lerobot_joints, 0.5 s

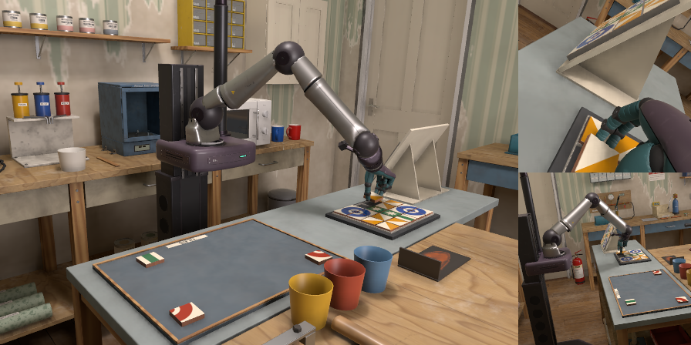R joints -21 57 3 76 -122 -50 76, 529 349 909, -13 12 -98, 3 99 11, 43, tips 15 17 124, 24 75 125, 7 75 126, -10 43 56, -22 41 51. Torso joints 738. Base. Camera 1239 -850 1311, -71 66 -24, 68 73 3
{"j1.pos": -21.0, "j2.pos": 57.4, "j3.pos": 2.6, "j4.pos": 76.5, "j5.pos": -122.3, "j6.pos": -49.5, "j7.pos": 75.7, "grip.pos": 44, "thumb_x.pos": 15.3, "thumb_y.pos": 17.3, "thumb_z.pos": 124.0, "index_x.pos": 23.7, "index_y.pos": 75.0, "index_z.pos": 125.3, "middle_x.pos": 6.5, "middle_y.pos": 75.0, "middle_z.pos": 125.5, "ring_x.pos": -10.0, "ring_y.pos": 42.9, "ring_z.pos": 55.8, "little_x.pos": -21.7, "little_y.pos": 41.4, "little_z.pos": 50.7, "t1.pos": 738.2, "forward.pos": 0.0, "left.pos": 0.0, "turn_left.pos": 0.0}

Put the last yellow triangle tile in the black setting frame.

{"j1.pos": -20.5, "j2.pos": 58.9, "j3.pos": 3.1, "j4.pos": 76.4, "j5.pos": -122.0, "j6.pos": -49.6, "j7.pos": 73.0, "grip.pos": 29, "thumb_x.pos": 16.1, "thumb_y.pos": 28.6, "thumb_z.pos": 122.3, "index_x.pos": 23.7, "index_y.pos": 69.4, "index_z.pos": 124.5, "middle_x.pos": 6.3, "middle_y.pos": 69.2, "middle_z.pos": 124.3, "ring_x.pos": -10.1, "ring_y.pos": 43.2, "ring_z.pos": 55.6, "little_x.pos": -21.3, "little_y.pos": 41.4, "little_z.pos": 50.7, "t1.pos": 738.2, "forward.pos": 0.0, "left.pos": 0.0, "turn_left.pos": 0.0}
